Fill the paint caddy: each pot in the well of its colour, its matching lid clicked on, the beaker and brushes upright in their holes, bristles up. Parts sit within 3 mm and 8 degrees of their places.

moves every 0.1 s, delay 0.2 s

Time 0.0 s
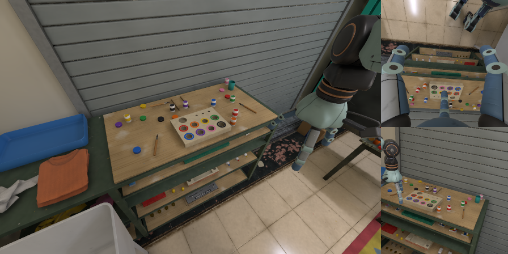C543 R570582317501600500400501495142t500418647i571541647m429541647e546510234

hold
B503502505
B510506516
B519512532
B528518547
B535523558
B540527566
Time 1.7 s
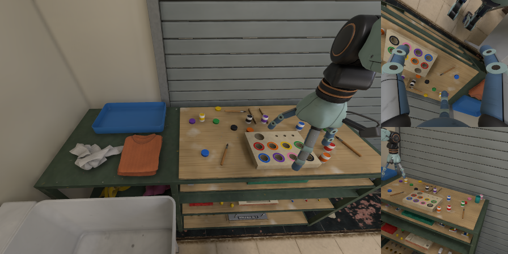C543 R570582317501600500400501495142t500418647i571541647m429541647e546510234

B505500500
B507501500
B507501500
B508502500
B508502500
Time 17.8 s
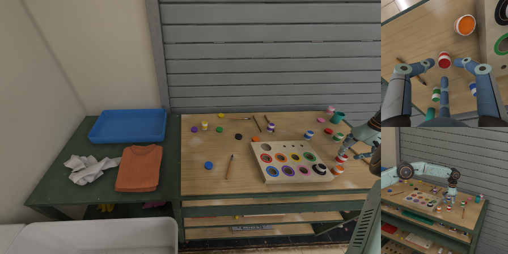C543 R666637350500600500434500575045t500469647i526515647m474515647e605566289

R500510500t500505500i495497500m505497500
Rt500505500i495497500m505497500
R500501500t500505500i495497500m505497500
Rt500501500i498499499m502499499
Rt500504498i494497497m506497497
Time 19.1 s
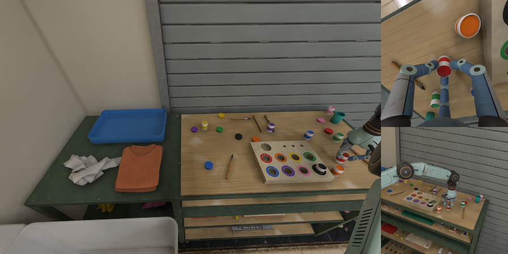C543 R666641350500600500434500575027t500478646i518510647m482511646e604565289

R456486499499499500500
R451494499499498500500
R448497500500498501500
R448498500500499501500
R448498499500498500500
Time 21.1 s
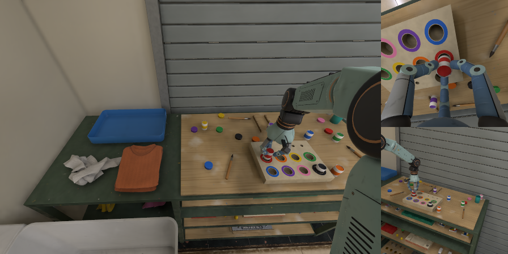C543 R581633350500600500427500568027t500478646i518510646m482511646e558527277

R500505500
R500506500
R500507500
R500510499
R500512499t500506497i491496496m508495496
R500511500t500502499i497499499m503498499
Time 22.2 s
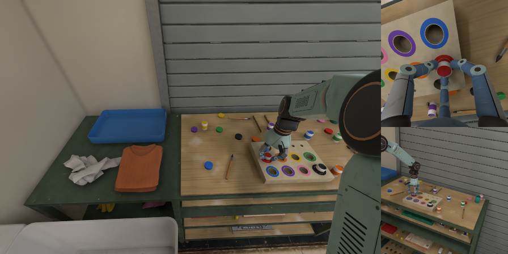C543 R581640350500600500427500568030t500476646i520511647m480512647e559529280

Rm497501500
R500499500
R500493500
R500485501t500496500i503502500m497502500
R497474506
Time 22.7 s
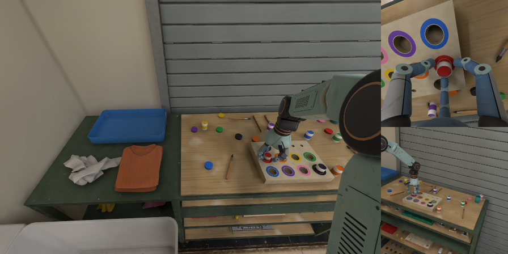C543 R581640349500600500427500568043t500471646i526514647m474515647e559529280

R493468514
R486478527
R480493538500501500500
R476504544
R475509545
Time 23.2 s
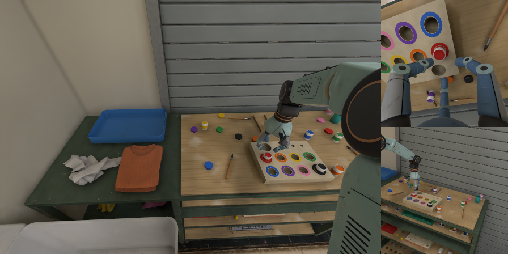C543 R578628356500600500427500568050t500467646i528516647m471516647e557528280

R476511544500501500500
R477513544
R480520538
R484527529
R491525517
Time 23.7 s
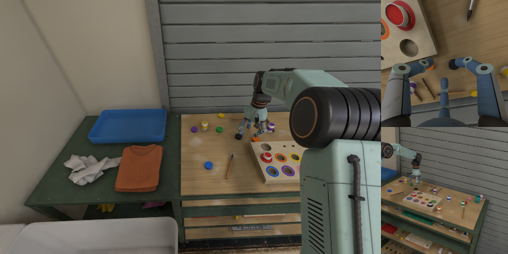C543 R566631378501600499428501570050t500467646i529516647m471516647e555545297

R497519507
R500510501
hold
hold
hold
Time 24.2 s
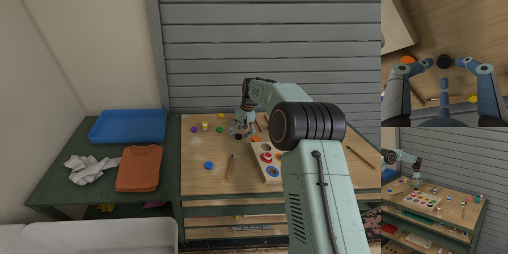C543 R560643388501600500428501570050t500467646i529516647m471517647e553557305

R501506500
R501513500t500504500i495498500m504497500
R501516500
R500515500t500504500i495497500m504498500
R500509500t500504501i496497500m505498500
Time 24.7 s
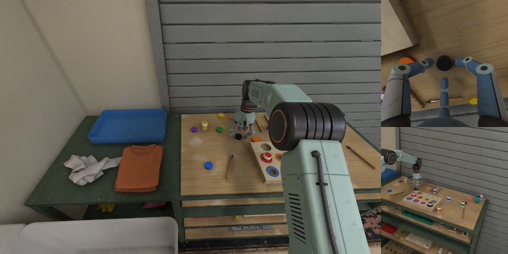C543 R560646388501600500428500570049t500468646i528516647m472516647e553557305

Rt500504501i497498500m504498500
Rt500501500i499499500m501499500
Rt500504498i493496498m506497498
Rt500508497i489494496m510494496
Rt500510496i486492494m513493494
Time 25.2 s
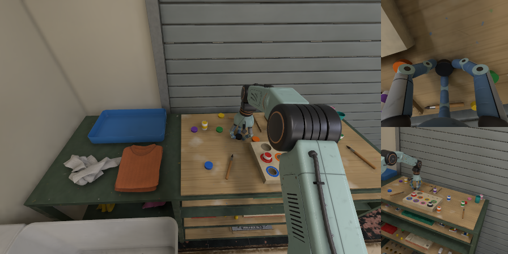C543 R560650388501600500428500570036t500473647i522513647m478513647e553559306

R500499500t500511496i486492493m514492494
R501492499t500510496i487492494m513492494
R503484498500501501500i488493494
R511476492m512493495
R521471484500501500500
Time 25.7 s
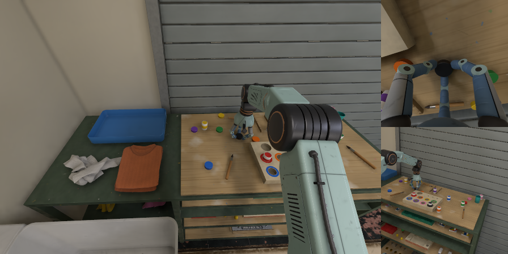C543 R560648388501600500428500570032t500475646i520511646m479512646e553558306

R532478475500502500500
R540488470500502500500m513492494
R543494469500502500500
R543495468499503499500
R542495468499503499500
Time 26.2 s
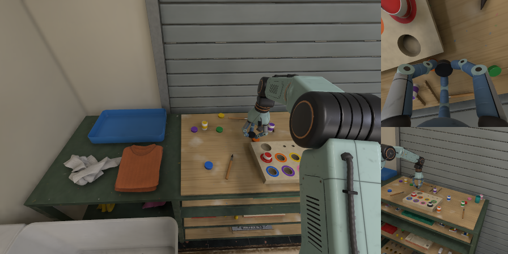C543 R574637378500600501430499572032t500475646i520511646m479512646e559546297

R543495468500503500500
R543495467
R542495468499502499500
R543495468499503499500
R542495469
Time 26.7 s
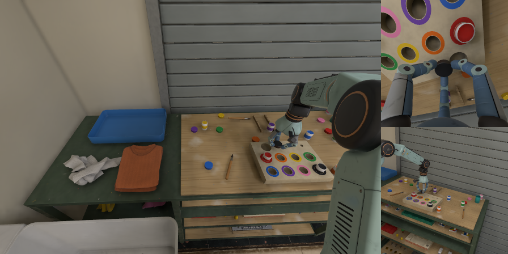C543 R597635360500600501434499575032t500475646i520511646m479512646e567536287

R543495468499502500500
R542496468499503500500
R539497471500503499500
R533499475500502499500
R521505484
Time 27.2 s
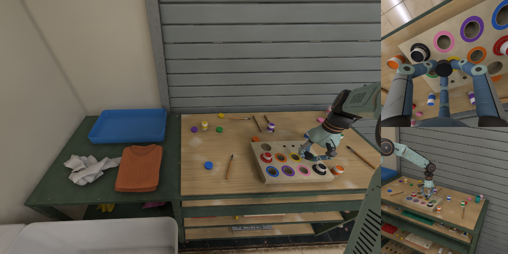C543 R621632343500600500437500578032t500475646i520511646m479512646e575532279

R510510493
R504508498
hold
Ri488492494
hold
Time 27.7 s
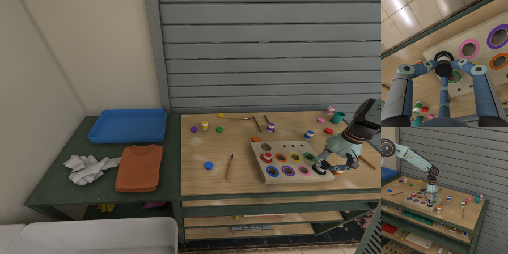C543 R631634335500600500439500579032t500475646i519511646m479512646e579533277

hold
R499501500500500501500
R499502499
R500504499
R500506500t500513495i484490492m517490491
R500509500t500523489i473483483m528483482
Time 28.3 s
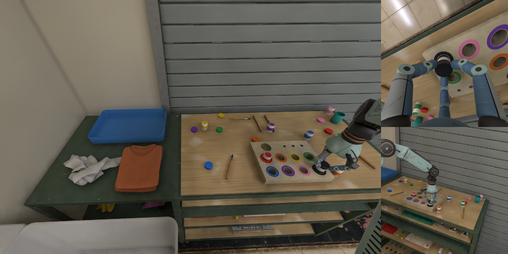C543 R631635335500600500439500579032t500475646i520511646m479512646e579533277

R499511500t500530483i465479473m536479473
R499514500t500531483m536479473
R500518500t500531483
R500517500t500531482i463479471m537478471
R500514500t500533480i461478468m538477469
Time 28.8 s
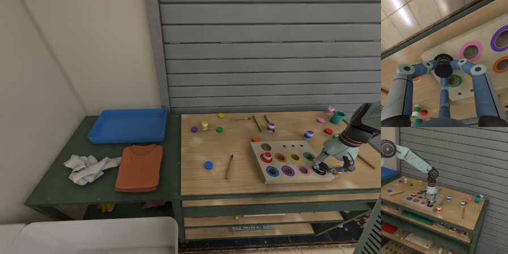C543 R631638335500600500439500579030t500476645i519510645m480512645e580534279

R500506500t500534479i460478467m539477468
R500498500t500532481i462479469m538477470
R500495500t500528485i467481476m533480476
R500492500t500525488i470483480m530482480
Rt500522490i473484483m528483483
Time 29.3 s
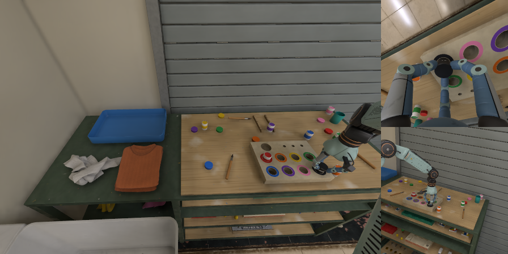C543 R631638335500600500439500579029t500476645i519510645m481512645e580534279

Rt500520491i475485485m526485485
Rt500519492i477487487m524486487
Rt500517493i479488488m522487488
Rt500512495i484491492m516491492
R500504500t500504499i494497498m506497498
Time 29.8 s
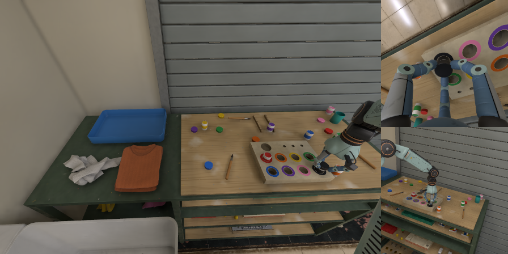C543 R631636335500600500439500579031t500475646i519510645m480512646e579533278

R500507500t500499500i501500500m499501500
R500505500t500497500i502501500m498502500
Rt500496500i504502500m496503500
R500500500t500495500i507505500m494503500
R500498500
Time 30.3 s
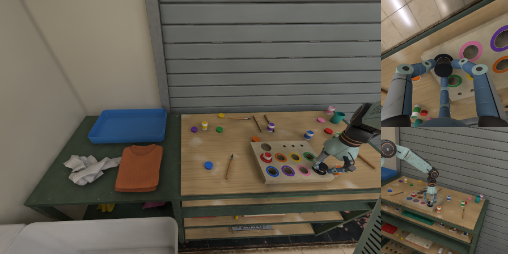C543 R631638335500600500439500579036t500472646i521511646m478513646e580534278

R501491501t500498500
R502484504
R505480515502501499500
R510480528503502499500
R515488539504502498500t500505498i493496498m507496498
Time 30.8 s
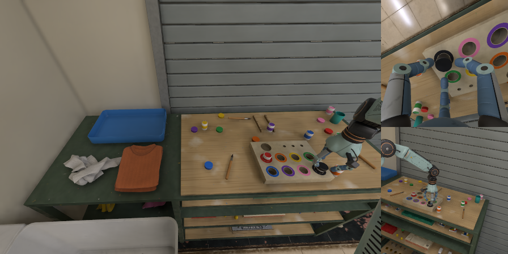C543 R631633337500600500439500579048t500468646i528516646m472516646e579533278

R518498547505502497500t500502501i498499501m501499501
R518503551506502496500t500508498i491495497m509495497
R518504551506503496500t500498501i501501501m498501501
R518503550506503496500t500498501i502501501
R518503549506502496500t500496501
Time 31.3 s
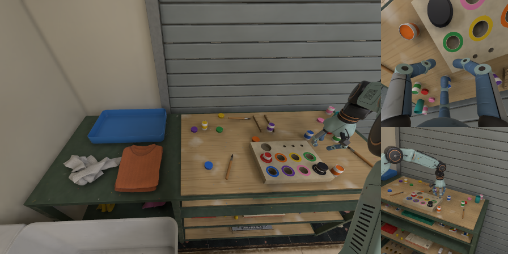C543 R640629360505600508442496581036t500473645i522513645m478513645e585544286

R517504545506502497500
R515505540505502497500
R511508528504501498500
R506513516
R502510507502500499500
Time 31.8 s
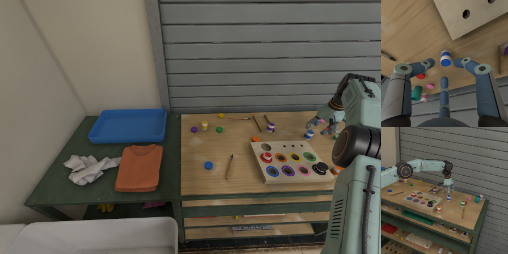C543 R649631383511598516445492583044t500470646i526515647m474515646e594570299

hold
R500500500
hold
hold
R500506500
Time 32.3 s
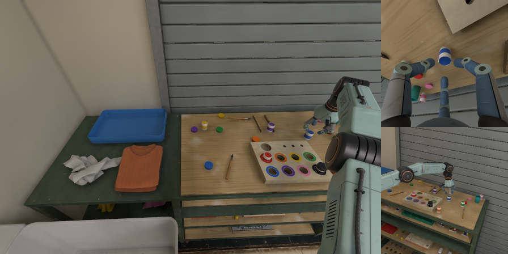C543 R650635386512598518445491583044t500469646i526515647m474515646e595578301

R499514500t500502500i498499500m501499500
R499518500t500504500i496498500m503498500
R499519500t500504500
R500513499t500504500i496498500m504498500
R500506500t500504500i496497500m504498500
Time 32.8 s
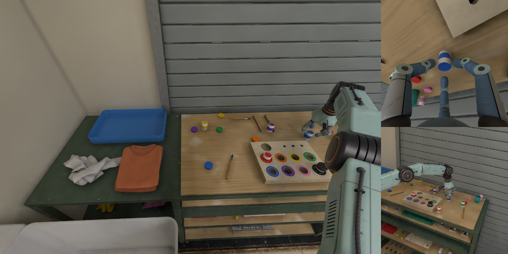C543 R649640386512598518445491583039t500472646i523514647m476514646e595577301

Rt500504500i496497500
R500500500t500504500i496497500m504498500
Rt500504500i498499500
Rt500502499i496498498m503499499
Rt500505498i492496496m507496497
R500495500t500508496i488493494m511493495
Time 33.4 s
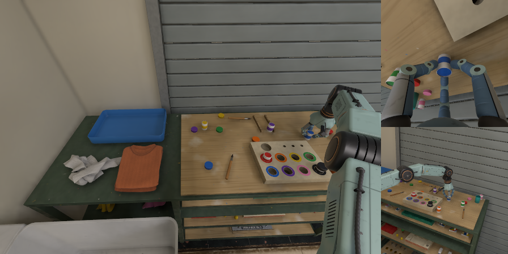C543 R649643386512598519445491583030t500477647i519511647m480512647e595577302

R499487499m510494495
R492478494500502500500
R483471487499503500500
R472475478499504500500
R464487471499506500500
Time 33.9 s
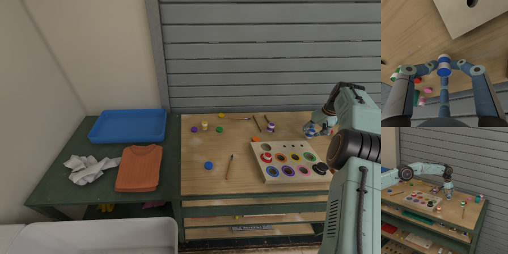C543 R649639385512598518446491583027t500478646i518510646m481511646e593572300

R458495467499507499500
R457499467499507500500
R458499467499506500500
R458499466499505500500
R459499467499505500500
